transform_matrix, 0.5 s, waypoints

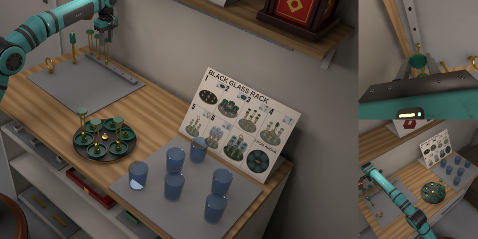R 947 -136 154, 0 0 -100, -97 25 0, 39. Base. Camera -449 -1083 1064, 73 27 -63, 43 -90 11
matrix: -0.254 -0.967 -0.002 0.947 -0.967 0.254 0.000 -0.136 0.001 0.002 -1.000 0.154; gripper: 0.039
base: 0.000 0.000 0.000

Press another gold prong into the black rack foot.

matrix: -0.254 -0.967 -0.003 0.939 -0.967 0.254 0.000 -0.143 0.001 0.003 -1.000 0.190; gripper: 0.029
